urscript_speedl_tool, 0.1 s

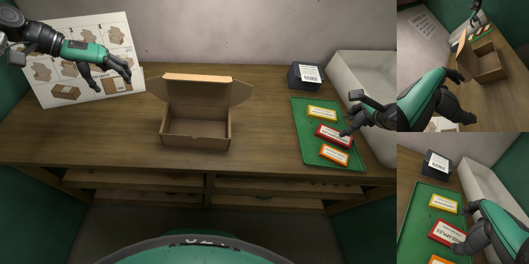R 484 458 353, -3 99 13, 59 -9 81, 68, tips 15 5 124, 23 88 125, 6 88 125, -10 40 66, -21 39 59. L -256 339 418, 17 98 6, -95 18 -25, 80, tips 15 1 125, 24 -94 126, 6 -94 126, -10 -40 66, -21 -39 59. Base. Head 3 50. Camera 540, 0 82 58, 100 0 0

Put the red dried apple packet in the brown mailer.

speedl(in_tool([-0.005, 0.001, 0.036, -0.03, -0.02, -0.02]), a=5) # right
rq_move(73) # right
set_thumb([0.000, 0.000, 0.000]) # right
set_index([0.000, 0.000, 0.000]) # right
set_middle([0.000, 0.000, 0.000]) # right
set_ring([0.000, 0.000, 0.000]) # right
set_little([0.000, 0.000, 0.000]) # right
speedl(in_tool([0.000, 0.000, 0.000, 0.00, 0.00, 0.00]), a=5) # left
rq_move(43) # left
set_thumb([0.000, 0.000, 0.000]) # left
set_index([0.000, 0.000, 0.000]) # left
set_middle([0.000, 0.000, 0.000]) # left
set_ring([0.000, 0.000, 0.000]) # left
set_little([0.000, 0.000, 0.000]) # left
set_base([0.000, 0.000, 0.00])
set_head([0.00, 0.00])
